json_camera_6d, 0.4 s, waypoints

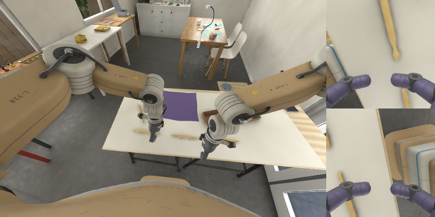R 187 197 532, 0 62 78, -34 74 -59, 25, tips 0 -21 130, 0 21 131. L -32 133 582, 0 63 78, 35 -73 58, 25, tips 0 22 130, 0 -20 131. Base. Camera 601, 0 -62 -78
{"right": {"position": [0.187, 0.197, 0.532], "rotation": [0.941, 0.263, -0.213, -0.338, 0.735, -0.587], "gripper": 0.025, "thumb": [0.000, -0.021, 0.130], "index": [0.000, 0.021, 0.131]}, "left": {"position": [-0.032, 0.133, 0.582], "rotation": [-0.936, -0.273, 0.224, 0.353, -0.730, 0.585], "gripper": 0.025, "thumb": [0.000, 0.022, 0.130], "index": [0.000, -0.020, 0.131]}, "base": [0.000, 0.000, 0.000]}

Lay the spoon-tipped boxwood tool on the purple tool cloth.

{"right": {"position": [0.186, 0.197, 0.533], "rotation": [0.941, 0.262, -0.213, -0.338, 0.736, -0.587], "gripper": 0.026, "thumb": [0.000, -0.021, 0.130], "index": [0.000, 0.021, 0.131]}, "left": {"position": [-0.032, 0.133, 0.582], "rotation": [-0.935, -0.273, 0.224, 0.353, -0.730, 0.585], "gripper": 0.026, "thumb": [0.000, 0.021, 0.131], "index": [0.000, -0.021, 0.131]}, "base": [0.050, 0.000, 0.180]}
